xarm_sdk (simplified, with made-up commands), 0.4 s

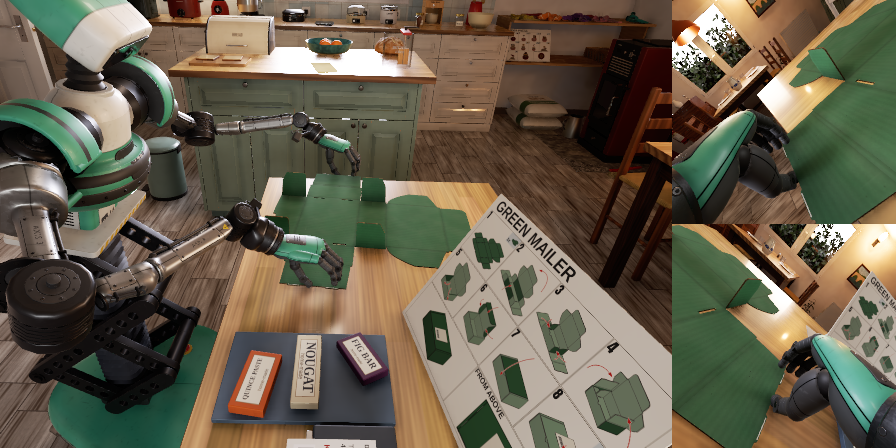R 549 -154 823, 31 3 -95, 95 11 31, 39, tips 11 20 124, 21 74 125, 4 75 125, -12 75 122, -28 77 109. L 613 403 813, 30 -10 -95, -90 29 -31, 40, tips 13 -19 124, 21 -74 125, 4 -74 125, -12 -75 122, -27 -77 109. Base. Camera 570 -871 1400, 1 85 -52, 100 0 3
right.set_servo_cartesian([549.2, -154.3, 823.0, 162.0, 0.5, 96.3])
right.set_gripper_position(346)
right.move_thumb(11.2, 20.3, 124.0)
right.move_index(20.9, 74.0, 125.2)
right.move_middle(4.1, 74.7, 125.0)
right.move_ring(-12.4, 74.8, 121.7)
right.move_little(-27.6, 77.1, 109.2)
left.set_servo_cartesian([612.8, 403.2, 813.1, -161.8, -0.4, -107.9])
left.set_gripper_position(355)
left.move_thumb(12.8, -18.9, 124.0)
left.move_index(20.9, -74.0, 125.0)
left.move_middle(4.2, -74.1, 125.1)
left.move_ring(-12.3, -74.9, 121.7)
left.move_little(-27.4, -77.1, 109.1)
base.move(0.0, 0.0, 0.0)

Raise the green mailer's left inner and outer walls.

right.set_servo_cartesian([548.8, -150.4, 837.0, 162.0, 0.2, 96.3])
right.set_gripper_position(376)
right.move_thumb(21.3, 17.7, 124.5)
right.move_index(20.9, 74.2, 125.3)
right.move_middle(4.1, 74.9, 125.0)
right.move_ring(-12.4, 74.7, 121.7)
right.move_little(-27.5, 77.0, 109.2)
left.set_servo_cartesian([613.3, 401.6, 818.7, -161.8, -0.5, -107.8])
left.set_gripper_position(348)
left.move_thumb(18.1, -19.4, 123.7)
left.move_index(20.9, -73.8, 125.1)
left.move_middle(4.2, -74.2, 125.1)
left.move_ring(-12.4, -75.0, 121.6)
left.move_little(-27.3, -76.9, 109.1)
